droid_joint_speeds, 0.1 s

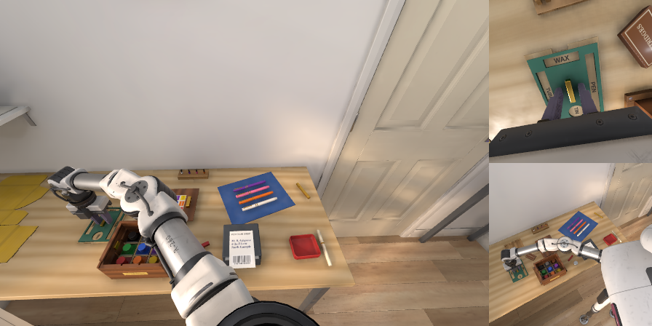R joints -52 89 -109 40 -76 77 72, 471 656 21, 1 0 -100, 32 -95 0, 30. Torso joints 654. Base. Camera 251 25 654, 72 22 -65, 30 -96 0

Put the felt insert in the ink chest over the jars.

[0.00, 0.00, 0.00, 0.00, 0.00, 0.00, 0.00, 0.98, 0.000, 0.000, 0.000, 0.00]
